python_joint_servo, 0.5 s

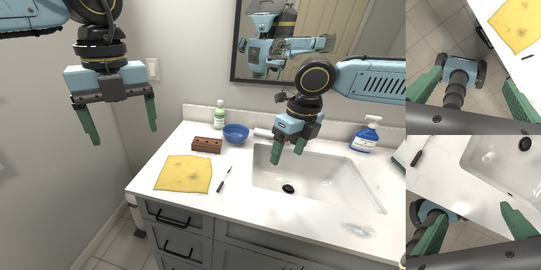R joints 7 102 0 124 103 -89 35, 308 -416 180, 1 -1 -100, -4 -100 1, 80. L joints 118 3 -93 76 -63 94 -109, 423 -48 300, 3 -1 -100, -3 -100 1, 94. Torso joints 287. Camera 100 -43 470, 74 -41 -53, -48 -88 0
right.servo_j([0.127, 1.780, -0.005, 2.166, 1.801, -1.551, 0.618])
right.gripper.move(0.080)
left.servo_j([2.065, 0.058, -1.629, 1.321, -1.107, 1.649, -1.898])
left.gripper.move(0.094)
torso.move(0.287)

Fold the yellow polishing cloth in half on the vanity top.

right.servo_j([0.219, 1.723, -0.378, 2.220, 1.536, -1.330, 0.765])
right.gripper.move(0.065)
left.servo_j([2.000, 0.043, -1.671, 1.417, -1.270, 1.474, -1.935])
left.gripper.move(0.078)
